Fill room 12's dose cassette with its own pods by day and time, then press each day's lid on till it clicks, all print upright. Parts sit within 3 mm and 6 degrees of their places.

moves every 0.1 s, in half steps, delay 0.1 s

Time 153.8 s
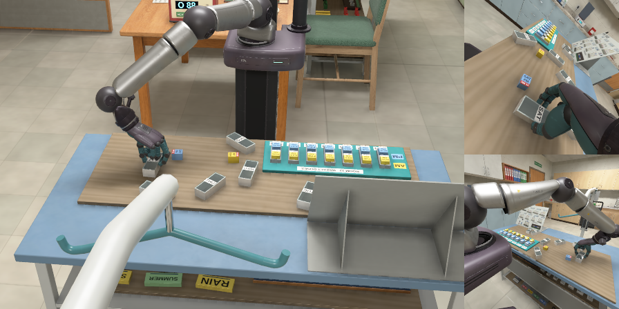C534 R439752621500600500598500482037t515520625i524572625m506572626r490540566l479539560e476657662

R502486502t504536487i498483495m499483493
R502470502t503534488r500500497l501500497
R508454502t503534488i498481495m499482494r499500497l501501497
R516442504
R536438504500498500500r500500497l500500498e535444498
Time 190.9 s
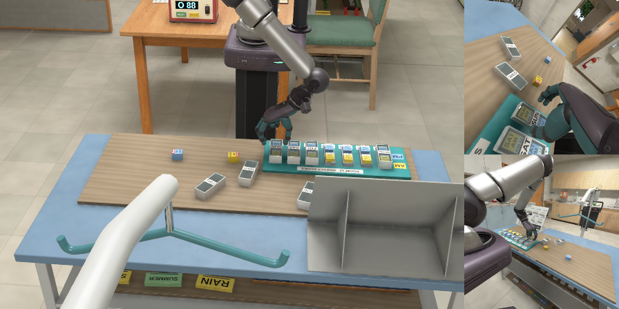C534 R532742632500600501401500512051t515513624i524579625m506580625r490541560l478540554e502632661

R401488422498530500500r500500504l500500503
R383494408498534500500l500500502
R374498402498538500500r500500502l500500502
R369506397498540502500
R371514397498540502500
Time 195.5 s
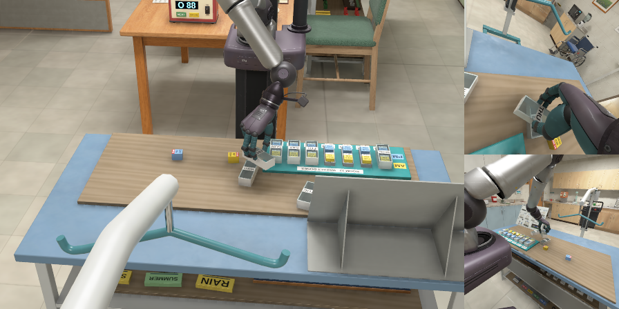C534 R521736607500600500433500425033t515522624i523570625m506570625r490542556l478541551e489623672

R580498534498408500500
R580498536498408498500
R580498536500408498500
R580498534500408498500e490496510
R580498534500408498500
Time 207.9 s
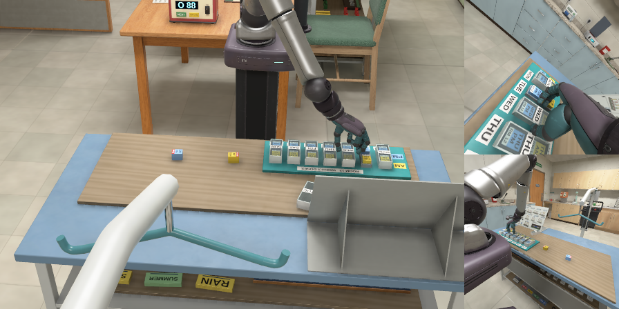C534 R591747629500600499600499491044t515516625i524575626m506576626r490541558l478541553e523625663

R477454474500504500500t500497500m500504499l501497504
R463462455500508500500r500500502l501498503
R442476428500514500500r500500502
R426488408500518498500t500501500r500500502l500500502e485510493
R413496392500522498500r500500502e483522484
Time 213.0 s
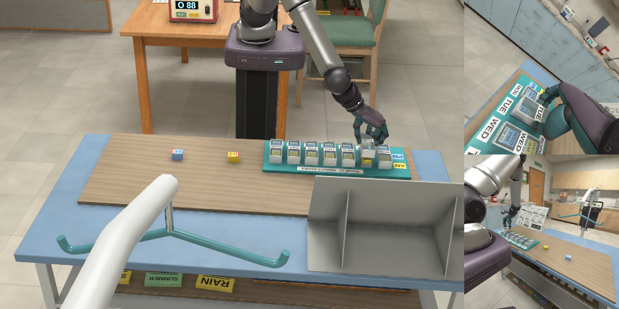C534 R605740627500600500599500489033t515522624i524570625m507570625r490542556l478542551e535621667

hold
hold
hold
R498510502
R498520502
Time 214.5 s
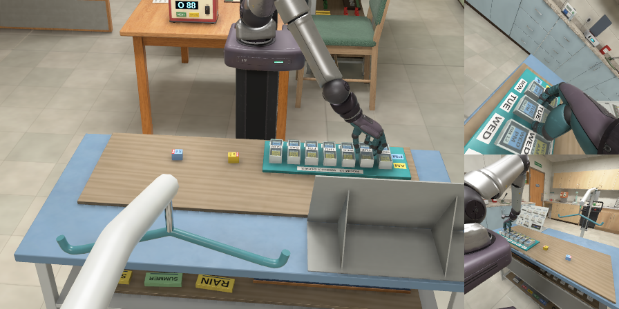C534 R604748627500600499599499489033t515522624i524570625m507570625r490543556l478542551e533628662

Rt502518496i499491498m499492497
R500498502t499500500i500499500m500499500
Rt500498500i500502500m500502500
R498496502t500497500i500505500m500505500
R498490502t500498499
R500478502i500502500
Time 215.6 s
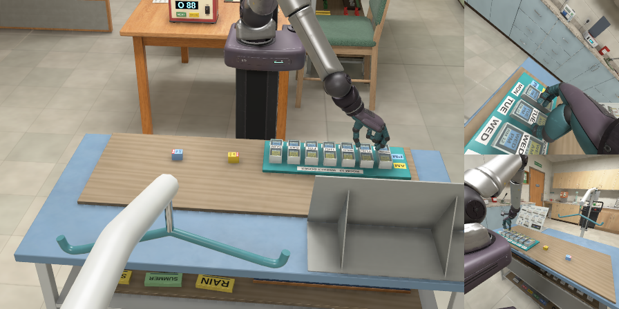C534 R605742627500600499599500489043t515517624i524575625m506575625r490542558l478541552e534623665

R557492494502500500500t500501500m500501500l500500503e556510508
R558500497r500500503l500500503e554516504
R550508497r500500502e545520500
R533510499r500500502l500500502e530518496
R516506500r500500502e515512497
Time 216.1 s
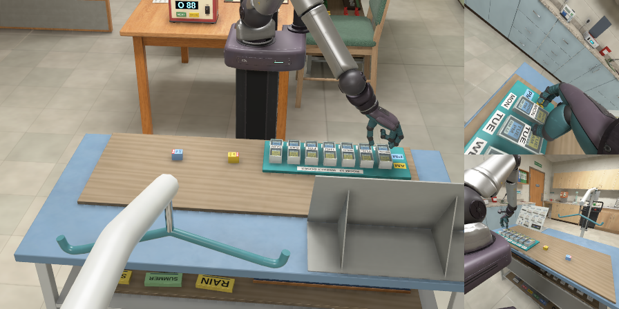C534 R616741626500600500599500489042t515518624i524575625m506576626r490540563l478540557e544624667

R506502501r500500502l501500501e507506497
Rl501499501e502504498
hold
hold
hold
Rt515506501i500511500m500504501r500500501
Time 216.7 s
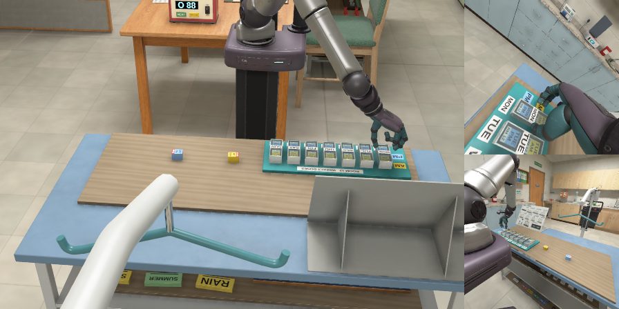C534 R618742626500600500599500489042t515518624i524575625m506576626r490540566l479539560e546626666

Rt541527493i502533496m500517502r499500517l500499506
Rt552549477i502555482m499551495r496527548l496508530
Rt536563461i502550476m498567479r492578546l488542544
Rt497564455i500529481m498555474r493598515l479576523
Rt486541469i500511491r496576484l484569499
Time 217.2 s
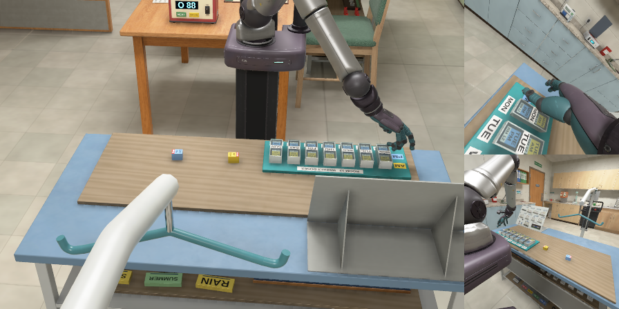C534 R618742626500600500599500489046t573574596i526633607m505637616r484590621l469561602e546626666

Rt490517487i500507493m499506494r500525488l493535488
Rt498500501i497494506m499492507r501503497l499509493
Rt499485510i491464523m499455522r501474514l500496503
Rt490472513i491430528m500411505r504432510l507462512
Rt477460508i496419514m502407467r506409475l516430493
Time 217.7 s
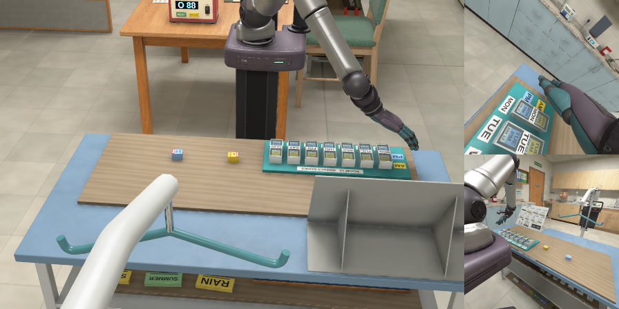C534 R618742626500600500599500489011t557594583i520619618m503622622r483622614l459612595e546626666

Rt468458496i499446502m503443452r506433450l517434465
Rt476471492i499477497m502482465r503473454l505464460
Rt487485494i499496499l505492476
Rt495496497i500497499m500499496r500500494l503500493
R498500502t498498499l501500495
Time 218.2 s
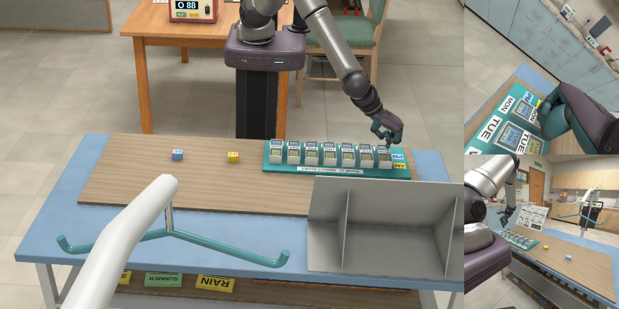C534 R618742626500600500599500489000t524548581i516553626m506544576r490540568l477538564e546626666

R498508500i501495499r500500499
R498518500500500498500t498497499r500500499
R498526500
R498528502
R498532502
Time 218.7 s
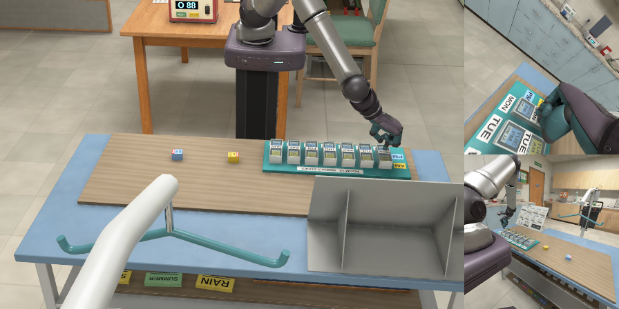C534 R618745625501600500599499489000t522544580i518547624m506544575r490540566l478538560e545628665

R499534504
R495534503i499502501
R495528503i499502501
R491508504
R484488507i499506502
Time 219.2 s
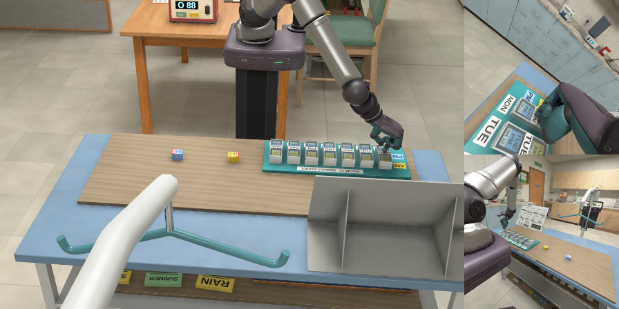C534 R619747625502600500599498489000t521543580i518542622m506544575r490540566l478538560e545631663

R457478509i498508503
R428474510i499505502e453462510
R418480510i499503501e443468506
R428496510i500499500
R455514508i500499500
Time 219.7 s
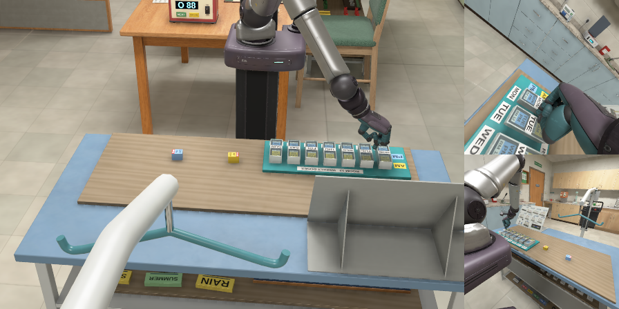C534 R608744626501600500599499489000t521544580i517549625m506544575r490540566l478538560e538626664

R478524505
R493534505
R496536501
R493534503
R491530502i500502501
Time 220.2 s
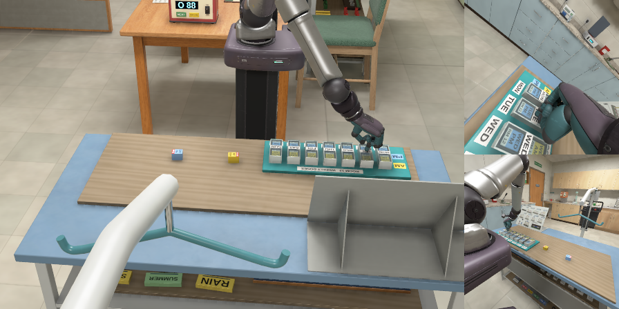C534 R605747627502600500599498489000t521544580i518544623m506544575r490540566l478538560e534627662

R491510504
R485490505
R455480508i499505502
R428476510
R418482510i499501500
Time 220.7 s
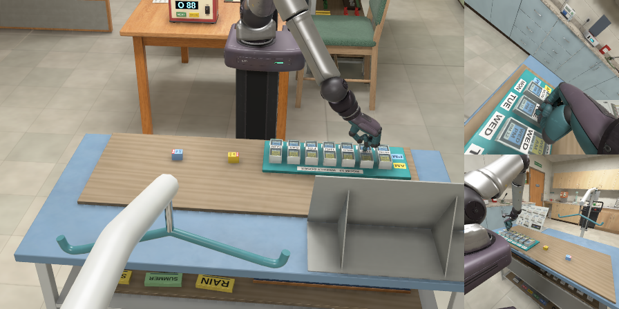C534 R601745627501600501599499489000t521544580i517548625m506544575r490540566l478538560e532626663

R428496510
R456514506
R478524505i500502501
R493532503i500502501
R498536502
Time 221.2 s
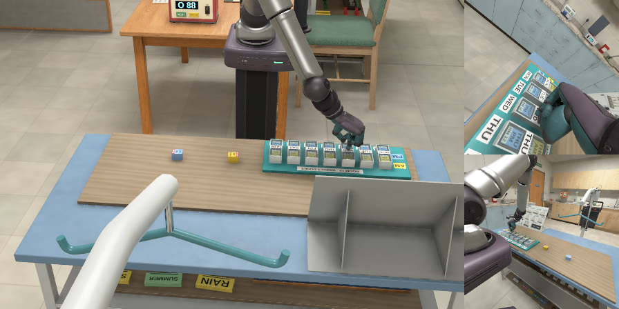C534 R591746628501600500599499489000t521544580i518546624m506544575r490540566l478538560e522624663

R495534503e504524484
R493530505
R491510504i499504502
R485490505i499505502
R455480508i498506502
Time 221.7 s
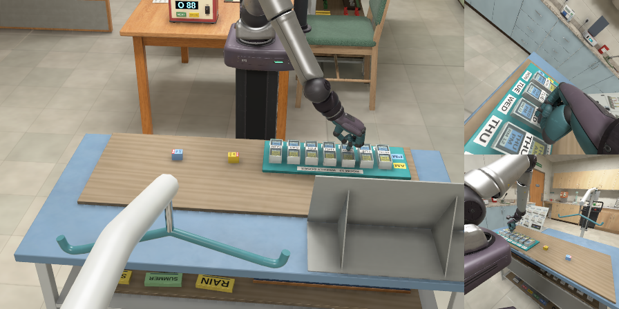C534 R591747628501600500599499489000t521544580i518545623m506544575r490540566l478538560e523625662

R428476510i499505501
R417482512i500501500
R428496510i500499500
R455504508i500502501
Ri500502501
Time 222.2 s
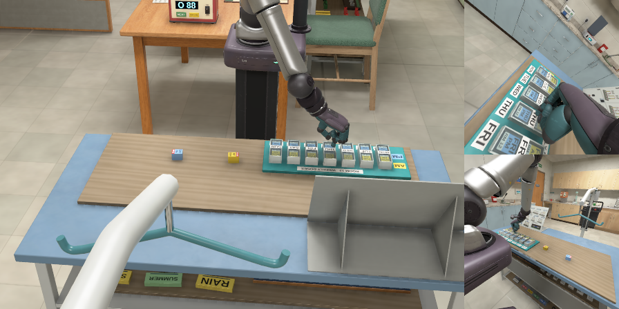C534 R578744630501600500599499489000t521544580i517547624m506544575r490540566l478538560e514621666

R493500503
Ri500499500
hold
hold
R498510500
R498520500500500502500
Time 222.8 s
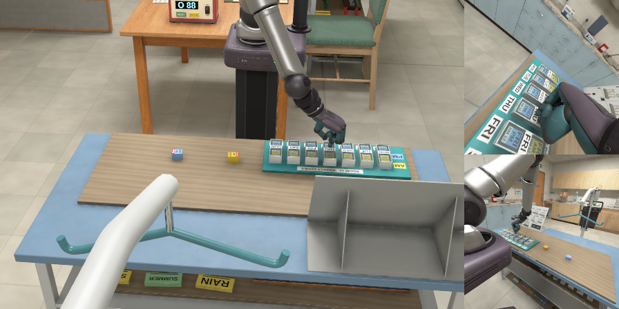C534 R576745630501600500599499489000t521544580i518547624m506544575r490540566l478538560e512621666

R498532500
R498534502
R495534503i499502501
R493528503i499502501
R491510504i499504501e504502499
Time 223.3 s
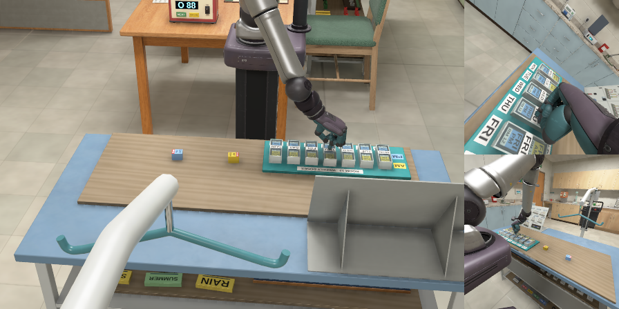C534 R577747629501600500599499489000t521543580i518543623m506544575r490540566l478538560e513624664

R483490504i499506502e501484513
R456480506i499505502e481474520
R428474509i499505502e459472528
R419482513i499503501e452478524
R428496510i500501500e456492515
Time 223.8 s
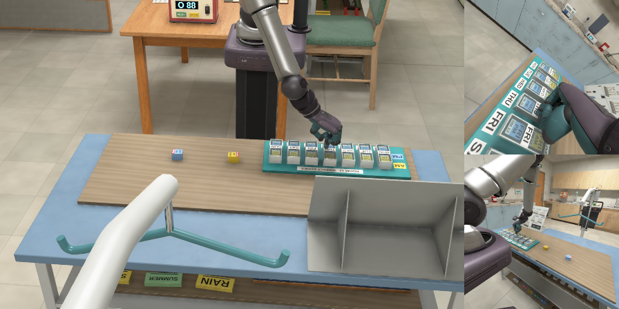C534 R572745630500600500599500489000t521544580i517547624m506544575r490540566l478538560e510620667

R455514508e471508500
R476526505e482518490
R491534504i500502501e490526481
R498534502i500502501
R496534501i499505502
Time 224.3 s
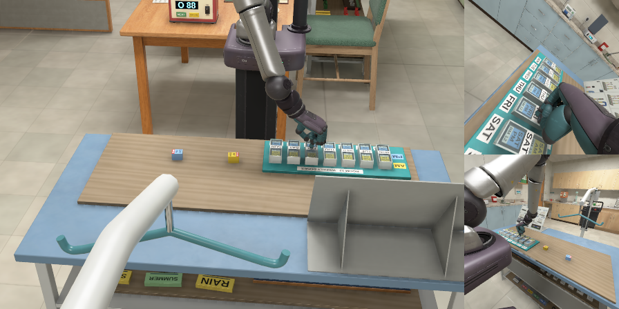C534 R563746631500600500599500489000t521544580i518544623m506544575r490540566l478538560e504621667

R495530503i499503501
R491510504
R485490505
R457480507i499505502
R430476509i499505502
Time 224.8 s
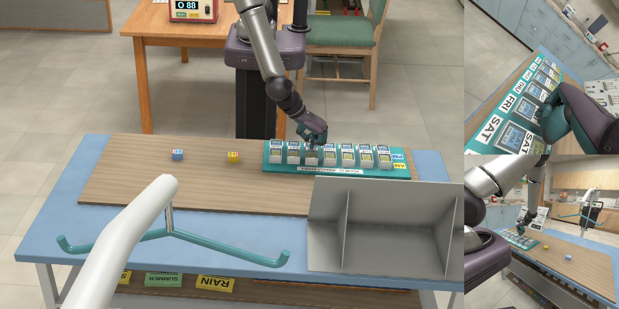C534 R562746631500600501599500489000t521543580i518545624m506544575r490540566l478538560e504621667

R420482511i499503501
R430496511i500501500
R456512506
R478524505
R491534502i500499500e494524482
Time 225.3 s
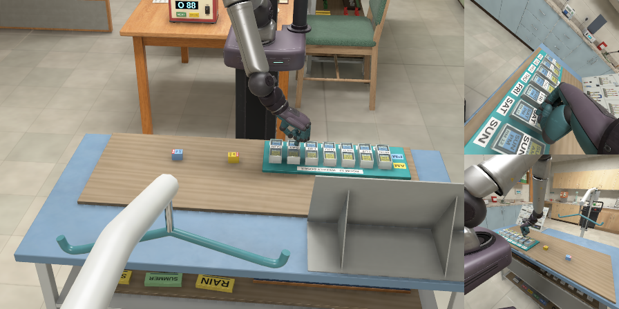C534 R549745632500600500599500489000t521544580i517548624m506544575r490540566l478538560e496619672

R498536502i500499500
R495536503i500502501
R493530503
R491510504i499505502
R485490505i499506502
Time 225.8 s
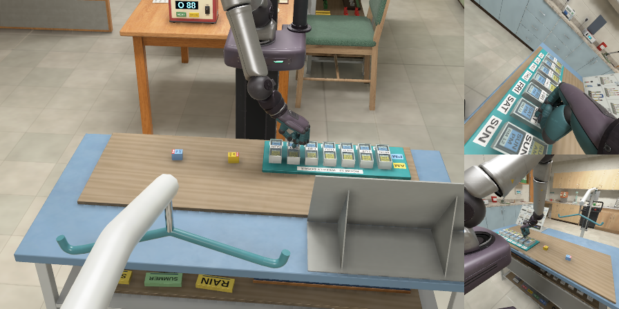C534 R550747632501600500599499490000t521544580i518542623m506544575r490540566l478538560e496621670

R457480507i499506502
R430476509i499505502
R419482513i499503501
R428498510i500501500
R455514508i500498500
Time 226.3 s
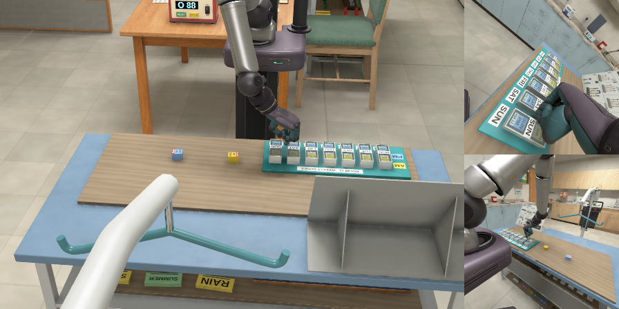C534 R540744633500600500599500489000t521544580i517550625m506544575r490540566l478538560e493617675

R479526503
R493532503e492524482
R498536502e494526480
R496536501e494526480
R493530503i500502501e495520487
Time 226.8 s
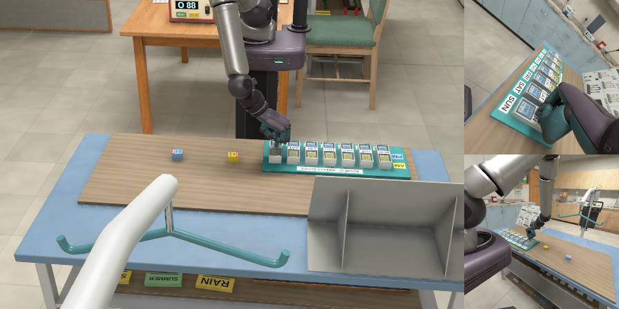C534 R535747634501600500599499489000t521544580i518545623m506544575r490540566l478538560e489620674

R491510504i499506502e498504500
R491492504e504488509
R493488505
hold
R500492502
